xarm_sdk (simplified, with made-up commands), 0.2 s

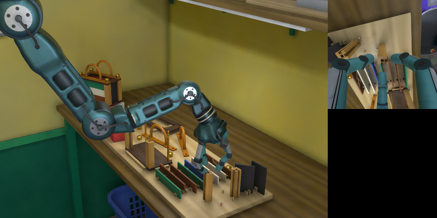R 564 -54 145, 0 0 -100, -88 48 0, 39, tips 0 -28 153, 24 14 152, -24 14 152. Base. Camera 102 -1093 813, 27 88 -39, 95 -30 -1
arm.set_servo_cartesian([563.6, -54.2, 145.1, 179.9, -0.1, -118.8])
arm.set_gripper_position(227)
arm.move_thumb(0.0, -27.9, 152.6)
arm.move_index(24.2, 14.0, 152.1)
arm.move_middle(-24.4, 14.1, 152.2)
base.move(0.0, 0.0, 0.0)

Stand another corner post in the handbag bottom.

arm.set_servo_cartesian([563.9, -53.6, 137.6, 179.9, -0.2, -118.8])
arm.set_gripper_position(225)
arm.move_index(24.2, 14.2, 152.1)
arm.move_middle(-24.7, 13.9, 152.2)
